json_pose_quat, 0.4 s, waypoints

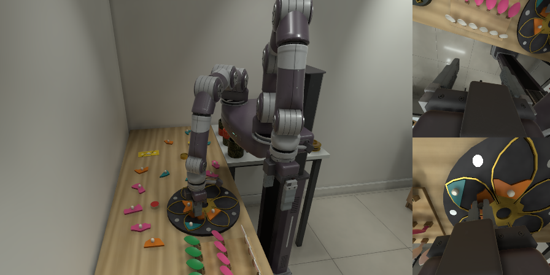R 321 150 842, 0 0 -100, 10 -99 0, 12. L 141 408 1097, 0 0 -100, 0 -100 0, 94. Base. Camera 484 931 1574, -22 -87 -45, -97 25 0
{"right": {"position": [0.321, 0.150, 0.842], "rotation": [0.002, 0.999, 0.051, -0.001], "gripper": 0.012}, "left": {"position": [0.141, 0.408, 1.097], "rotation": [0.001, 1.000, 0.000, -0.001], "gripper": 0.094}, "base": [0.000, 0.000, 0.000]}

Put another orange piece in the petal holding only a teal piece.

{"right": {"position": [0.320, 0.147, 0.836], "gripper": 0.008}, "left": {"position": [0.142, 0.408, 1.097]}}
